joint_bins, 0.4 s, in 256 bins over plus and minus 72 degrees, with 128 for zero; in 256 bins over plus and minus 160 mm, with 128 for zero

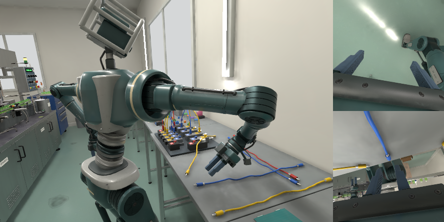R joints 84 78 -120 103 123 -82 51, 234 -330 916, -58 47 -67, -63 -78 0, 29. L joints 73 105 -146 127 -149 36 -128, 89 404 791, 0 -2 -100, 0 -100 2, 110. Torso joints 471. Base. Camera -364 -677 1332, 70 68 -22, 68 -73 -6

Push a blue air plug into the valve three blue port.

117 123 125 131 122 143 126 68 128 128 128 128 128 128 128 255 128 128 128 128
